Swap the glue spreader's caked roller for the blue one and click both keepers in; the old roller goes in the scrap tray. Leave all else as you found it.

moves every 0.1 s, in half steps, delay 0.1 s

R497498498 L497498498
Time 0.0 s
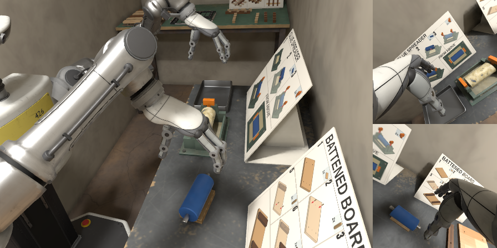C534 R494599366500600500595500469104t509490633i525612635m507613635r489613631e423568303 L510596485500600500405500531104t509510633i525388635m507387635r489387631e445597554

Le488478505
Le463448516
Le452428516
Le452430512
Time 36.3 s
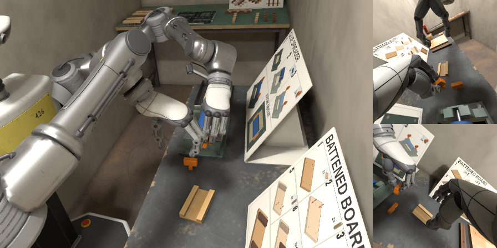C534 R486606385500600500597500476061t512512634i525589636m506589636r489590631e430570311 L505625416485598483502517599008t517462634i525438635m507437636r489443631e470575524

L480472551501518466500t502474490
L480478551502518469500t502475490
L483488541501516473500t502475490
L489504528501510482500t502474490
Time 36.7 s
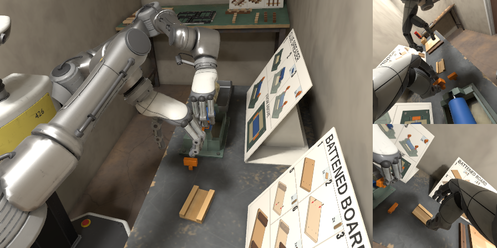C534 R486606385500600500597500476061t512512634i525589636m506589636r489590631e430570311 L502619428508598484518514597008t517462634i524437635m507437636r489443631e461573534

L492510514500506491500t502474490
Lt502474490
Lt502475489
Lt502475489
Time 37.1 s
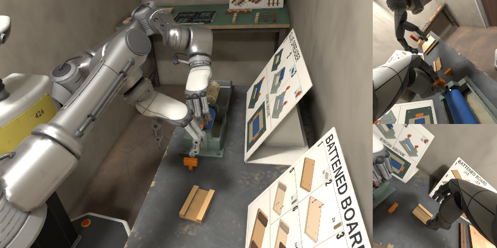C534 R486606385500600500597500476061t512512634i525589636m506589636r489590631e430570311 L501621432516597484525512596008t517462634i524437635m507437636r489443631e457573538

Lt502475489
Lt502475490
Lt502475490
Lt501475490
Lt501475490
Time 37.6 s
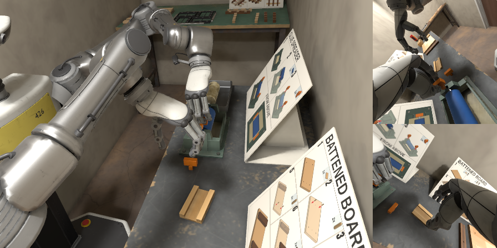C534 R486606385500600500597500476061t512512634i525589636m506589636r489590631e430570311 L501621432515597484525512596008t517462634i524437635m507437636r489443631e457573538

L497502501499498497500t501475490
L494510506497498494500t501475490
L492516507t501475490
L494520503498500496500t501475490m499511494
L497520498t501475490e503502499
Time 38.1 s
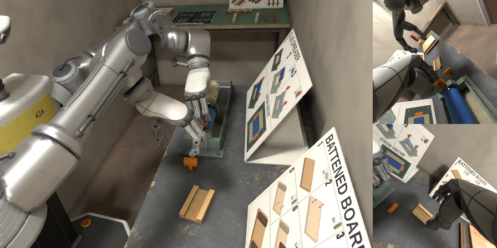C534 R486606385500600500597500476061t512512634i525589636m506589636r489590631e430570311 L501623433518597483524513596008t517462634i524437635m507437636r489443631e456574540

L498516496t501475490
L496512495t501475490
L497512498t501475490
L498510499t501475490
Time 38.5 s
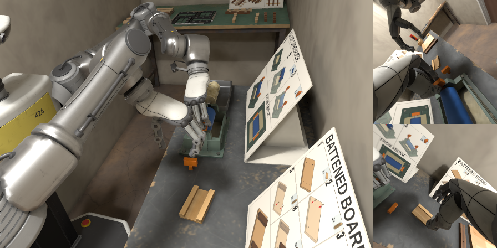C534 R486606385500600500597500476061t512512634i525589636m506589636r489590631e430570311 L500626432519596482524513596008t517462634i524437635m506438635r489443631e456574540

Lt501475490
L497502501t501475490m500511495
L497498501t500476490
L497496501t500476490
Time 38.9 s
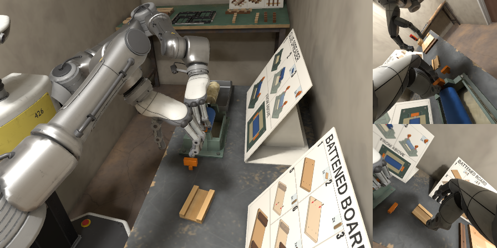C534 R486606385500600500597500476061t512512634i525589636m506589636r489590631e430570311 L501627432519596482524513596008t517461634i524437635m506437635r489443631e456574540

L496494502t500476490
L496492502t500476491
Lt500476490
Lt500476490
Lt500476490
Lt500476490
Lt500476490
Lt500476491
Lt500488496i499508497m500506497
L497494501t500500499i500501500m500501500
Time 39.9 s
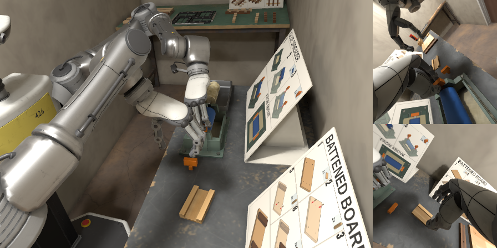C534 R487606385500600500597500476061t512512634i525589636m506589636r489590631e430570311 L501627432519597482524513596008t517461634i524437636m506437636r489443631e456574540

L497496501t500501500i500499500m500499500r500499500
hold
Lt500501500i500500499m500500499r500498500
Li500500499m500500499r500498500
L497488501t499504500i500496499m500496499r500494500
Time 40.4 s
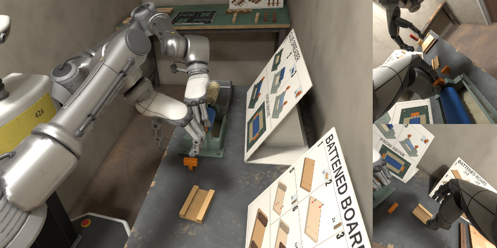C534 R486606385500600500597500476061t512512634i525589636m506589636r489590631e430570311 L501627432519596482524513596013t516463634i525434636m507434636r489442631e456574540

L497470501t499508501i500492500m500492499r500492499
L495456493501500503500t499508500i500491500m500491499r500487500
L489450480503500506500t499506500i500496500m500495500
L482468455505500512500m500499500r500493501
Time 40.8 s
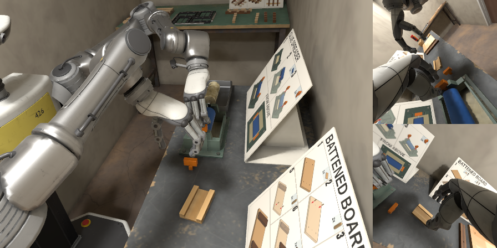C534 R486606385500600500597500476061t512512634i525589636m506589636r489590631e430570311 L500622432518597482524513596027t515470634i525426635m507427635r489433631e456573540

L472504429505502519500r500497500e550492441
L468542415507504525500m500501500e561504429
L469568418506504522500e561518429
L475574440504502516500
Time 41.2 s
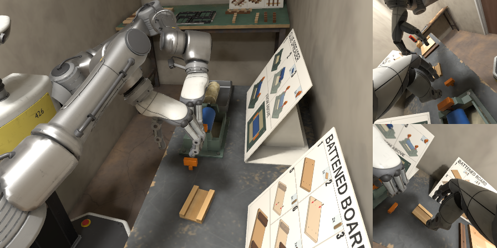C534 R486606385500600500597500476061t512512634i525589636m506589636r489590631e430570311 L495622419505599486524512596030t515473634i525426635m507426635r489426631e465572529

L483566470502500508500
L490546490
L495520497
hold
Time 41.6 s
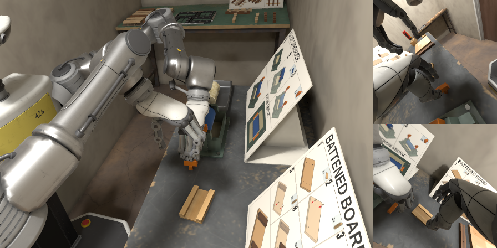C534 R486606385500600500597500476061t512512634i525589636m506589636r489590631e430570311 L491636411497599489524512596030t515473634i525426635m507426635r489426631e471576522

hold
L498498499499500502500
hold
L497498501500500500500
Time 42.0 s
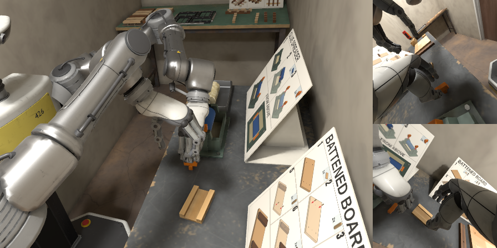C534 R486606385500600500597500476061t512512634i525589636m506589636r489590631e430570311 L491637411497599488524512596030t515473634i525426635m507426635r489426631e472577522

hold
L497498498
L497504498
L498518499500498500500
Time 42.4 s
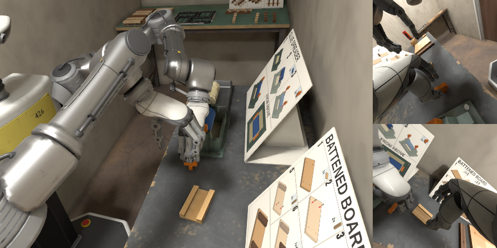C534 R486606385500600500597500476061t512512634i525589636m506589636r489590631e430570311 L491637411497599488524512596030t515473634i525426635m507426635r489426631e471577522

L497526501
L497524501500498500500
L498516499
L497506498
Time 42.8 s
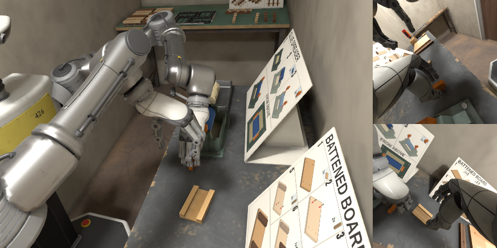C534 R486606385500600500597500476061t512512634i525589636m506589636r489590631e430570311 L491641411497599488523512597030t515473634i525426635m507426635r489426631e472579522

hold
hold
L498498499
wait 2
Lt500499500i500501500m500501500r500502500
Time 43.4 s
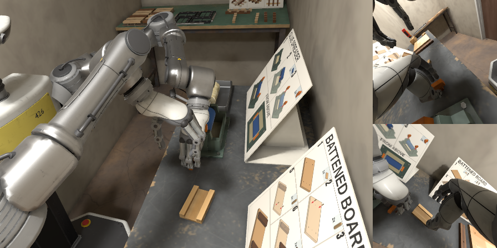C534 R486606385500600500597500476061t512512634i525589636m506589636r489590631e430570311 L491642411497599488522512597030t515473634i525426635m507426635r489426631e472579522

Lt501496500i500504500m500505500r500505500
hold
Li500504500m500505500r500505500
Lt500497500i500504500m500505500r500505500
Li500504500m500505500r500505500
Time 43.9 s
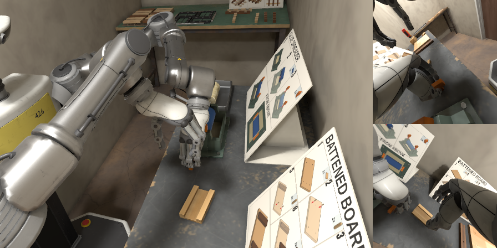C534 R486606385500600500597500476061t512512634i525589636m506589636r489590631e430570311 L491642411497599488522512597022t515469634i525430635m507431635r489431631e472579522

Lt500497500i500504500m500505500r500505500
Lt500497500i500504500m500505500r500505500
Lt500497500i500504500m500505500r500505500
Lt501497500i500505500m500505500r500505500
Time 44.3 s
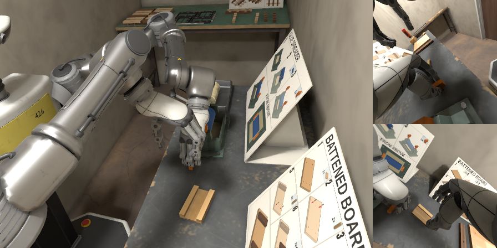C534 R486606385500600500597500476061t512512634i525589636m506589636r489590631e430570311 L491642411497599488522512597014t516466634i525435635m507437635r489437631e472579522

Lt500501500i500505500m500500499r500505500
Lt500499500i500501500m500501499
L498494499t501488497i499504498m500504498e500492496
L497474501t503476492i498509496m499507497
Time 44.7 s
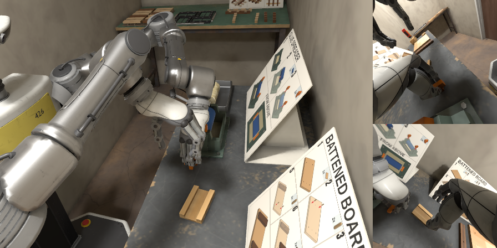C534 R486606385500600500597500476061t512512634i525589636m506589636r489590631e430570311 L491642411497599488522512597012t516467634i525439636m507439635r489443631e472579522

L498448503t503471488i498514494m499509496
L502422513t503473489m499510496
L505404524t503474490i498515494m500511496r500501500
L512406544t502474490m500511495e474474525
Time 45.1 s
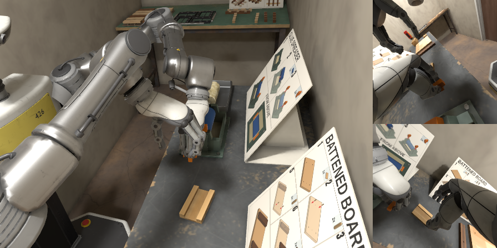C534 R486606385500600500597500476061t512512634i525589636m506589636r489590631e430570311 L492630413497599488522512597008t516463634i525438635m506439636r489444631e469574524

L519418564t502474490e468476532
L524438583t502474490
L529458595t502474490
L531478603t502474490
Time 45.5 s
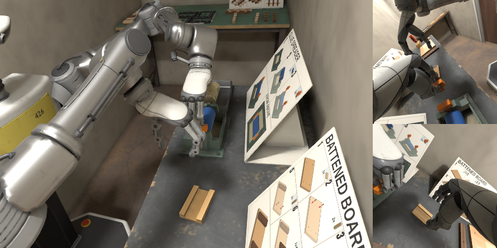C534 R486606385500600500597500476061t512512634i525589636m506589636r489590631e430570311 L496616425498599487522513597008t516463634i525438635m507439636r489445631e463571531

L532492606t502474490
L532500606t502474490e466506536
L533504604503500499500t502474490e470504529
L531510603t502474490e473508526
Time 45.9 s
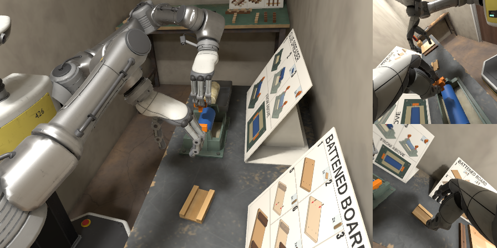C534 R486606385500600500597500476061t512512634i525589636m506589636r489590631e430570311 L503613447497599487522513597008t516463634i525438635m507439636r489445631e454572541

L528522596t502474490e481512521
L520532569t502474490
L510538538t502474490
L504526514t502474490
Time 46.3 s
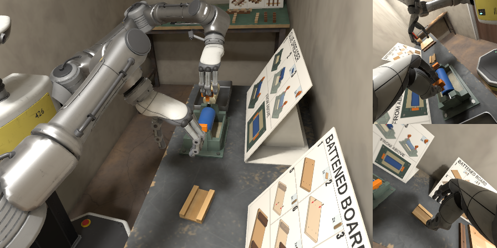C534 R486606385500600500597500476061t512512634i525589636m506589636r489590631e430570311 L509617466498599487522513597008t516463634i525438635m507439636r489445631e449574546

Lt502474490
Lt502474490
Lt502474490
Lt502474490
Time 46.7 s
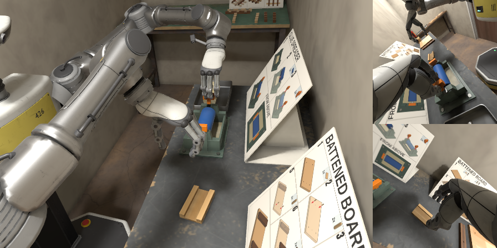C534 R486606385500600500597500476061t512512634i525589636m506589636r489590631e430570311 L509621468498599488522512597008t516463634i525438635m507439636r489445631e448575547

Lt502474490
Lt502474490
Lt502474490
L497500498t502474490
L497506498500504496500t502474490m499512495
L495512497501506494500t502474490
L495518497t502474490
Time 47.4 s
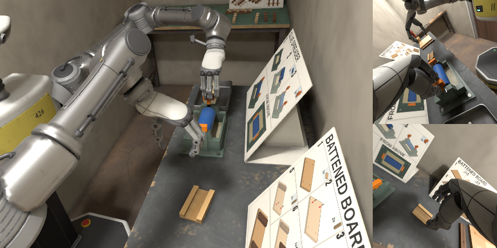C534 R486606385500600500597500476061t512512634i525589636m506589636r489590631e430570311 L509622468499599488523512596008t516463634i525438635m507439636r489445631e448575547

L497520498501502498500t502474490m499512494
L499516502t502474490
L498512503t502474490
L497510501t502474490
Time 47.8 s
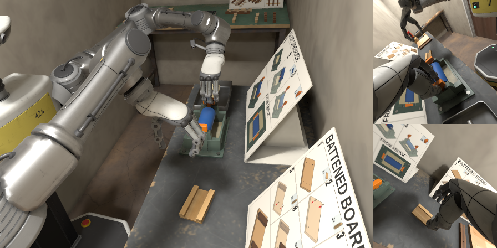C534 R486606385500600500597500476061t512512634i525589636m506589636r489590631e430570311 L509626468500599489526511596008t516463634i525438635m507439636r489445631e449576547

L498510499t502474490
Lt502474489
Lt502474489
L498504499t502474489i498514494
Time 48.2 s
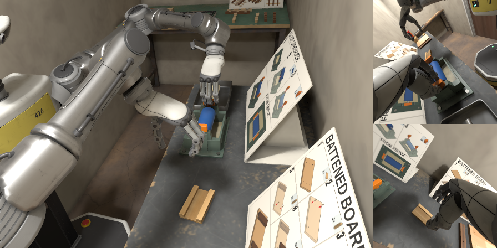C534 R486606385500600500597500476061t512512634i525589636m506589636r489590631e430570311 L509627468500599489526511596008t516463634i525439635m507439636r489445631e449577547

L498500499t502474490
L498496499t502474490
Lt502474490
L498496499t502474490
Lt502474490
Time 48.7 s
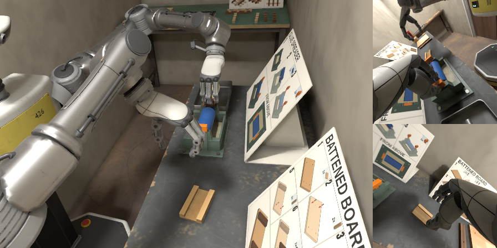C534 R486606385500600500597500476061t512512634i525589636m506589636r489590631e430570311 L509627468500599489526511596008t516463634i525439635m507439636r489445631e448577547

Lt502474490
Lt502474490
Lt502474490
Lt502474490
Lt501480493i498511496m499509496
Lt500493498i499504499m499503499
L498498499t500501500i500499500m500499500
Lr500499500
Lt500501500i500499500r500498500
Lm500499500
L497496498t500503500i500497500m500497500r500496500
L497486498t499506499i500493499m500491499r500491500
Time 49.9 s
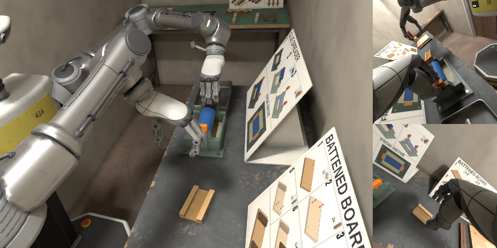C534 R486606385500600500597500476061t512512634i525589636m506589636r489590631e430570311 L509627468500599489526511596013t516466634i525436636m507437636r489443631e448577547

L496472500t499509500i500491500m500489499r500490500
L495448509t498510500i500489500m499489499r500486500
L490432522t498510501i500489501m499490500r500484500
L483430541t498510500i500489500m499490500
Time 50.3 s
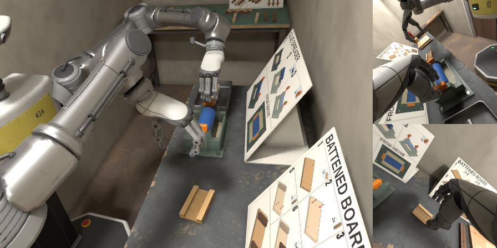C534 R487606385500600500597500476061t512512634i525589636m506589636r489590631e430570311 L509621469500599489526511596031t515474634i525427635m507426635r489432631e448575547

L480436555t498510500i500489500m500489500r500488500
L482452552i500492500m500492500r500489500
L486468540m500495500
L493484521
